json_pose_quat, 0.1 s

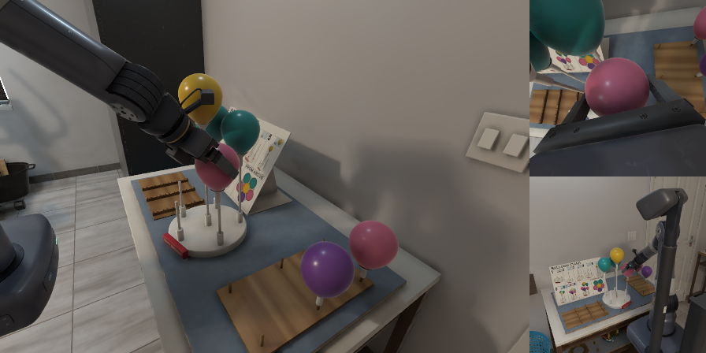R 520 -57 1104, 65 16 -74, 26 -96 2, 98. Base. Camera 321 -548 1340, 50 74 -45, 84 -54 5
{"arm": {"position": [0.520, -0.057, 1.104], "rotation": [0.038, -0.925, -0.127, -0.355], "gripper": 0.098}, "base": [0.000, 0.000, 0.000]}

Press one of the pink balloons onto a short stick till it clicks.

{"arm": {"position": [0.519, -0.057, 1.098], "gripper": 0.092}}
